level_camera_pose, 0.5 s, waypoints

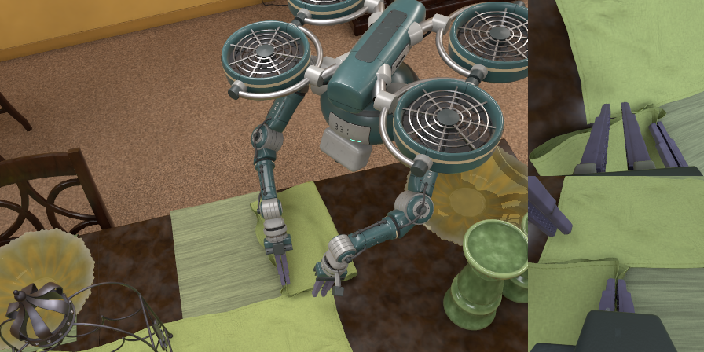R -118 1487 689, 10 75 -65, -99 1 -14, 3. L -17 1454 631, -29 95 -10, -94 -31 -13, 16. Camera 1510, -10 80 59, 99 12 0
R470872422510575435401501486003 L496864408471595490406469487016

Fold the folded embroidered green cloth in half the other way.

R470870422509575435401500486030 L496863408
